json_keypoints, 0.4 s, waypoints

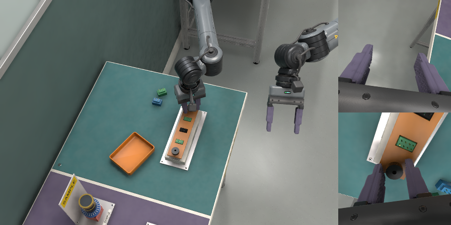R 485 -205 69, 0 0 -100, 42 -91 0, 34. L 622 87 217, 75 1 -66, 1 -100 0, 68. Base. Camera 1259 -64 1302, -51 -15 -85, -15 98 -8
{"right": {"points": [484.3, -205.7, 188.7, 473.2, -180.7, 68.7, 495.8, -230.2, 68.6]}, "left": {"points": [531.7, 86.4, 296.0, 622.7, 43.5, 217.2, 621.8, 131.5, 217.3]}, "base": [0.0, 0.0, 0.000]}

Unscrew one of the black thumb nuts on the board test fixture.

{"right": {"points": [484.3, -205.6, 188.6, 484.7, -188.2, 68.6, 484.3, -222.6, 68.5]}, "left": {"points": [531.5, 86.3, 295.7, 622.5, 43.4, 216.9, 621.6, 131.4, 217.0]}, "base": [0.0, -0.1, 0.000]}
